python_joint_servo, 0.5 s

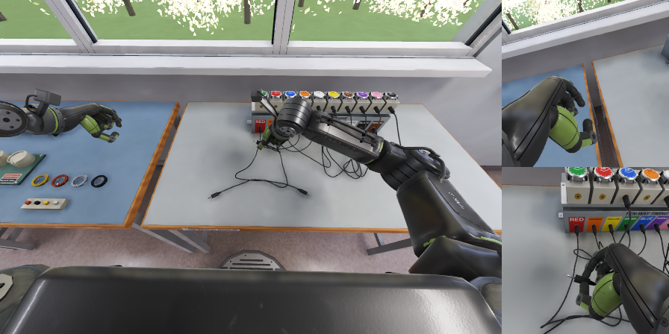R joints 64 29 -68 110 46 -89 108, 486 -25 121, -5 47 -88, 87 -42 -27, 1, tips 17 34 107, 20 55 109, 6 45 62, -10 43 55, -22 42 50. L joints 55 93 -57 107 94 -39 30, 469 416 192, 15 -40 -90, -98 -18 -8, 13, tips 17 -27 107, 17 -67 108, 6 -44 74, -10 -40 66, -21 -39 59. Torso joints 453. Base. Head 1 56. Camera 94 4 560, 56 1 -83, 2 -100 0
right.servo_j([1.125, 0.502, -1.186, 1.924, 0.802, -1.562, 1.881])
right.gripper.move(0.001)
right.move_thumb(0.017, 0.034, 0.107)
right.move_index(0.020, 0.055, 0.109)
right.move_middle(0.006, 0.045, 0.062)
right.move_ring(-0.010, 0.043, 0.055)
right.move_little(-0.022, 0.042, 0.050)
left.servo_j([0.952, 1.630, -0.998, 1.860, 1.647, -0.689, 0.526])
left.gripper.move(0.013)
left.move_thumb(0.017, -0.027, 0.107)
left.move_index(0.017, -0.067, 0.108)
left.move_middle(0.006, -0.044, 0.074)
left.move_ring(-0.010, -0.040, 0.066)
left.move_little(-0.021, -0.039, 0.059)
torso.move(0.453)
base.move(0.000, 0.000, 0.000)
head.move(0.021, 0.970)

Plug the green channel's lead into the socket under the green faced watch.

right.servo_j([1.156, 0.381, -1.135, 1.790, 0.787, -1.752, 2.178])
right.gripper.move(0.000)
right.move_thumb(0.018, 0.041, 0.103)
right.move_index(0.021, 0.044, 0.103)
right.move_middle(0.006, 0.045, 0.063)
left.move_thumb(0.017, -0.028, 0.106)
